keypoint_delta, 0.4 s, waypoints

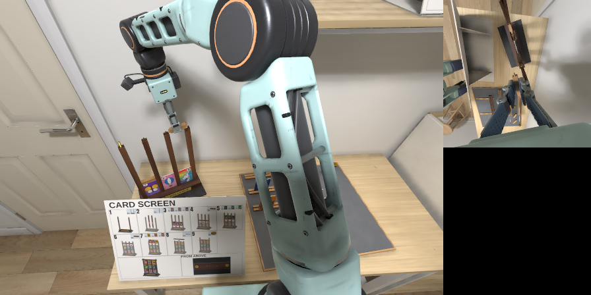R -148 444 528, 11 99 5, -39 0 92, 12. Base. Camera 830, 0 72 69, 100 0 0

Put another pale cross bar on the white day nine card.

R486493520496501511505501488 B500500500
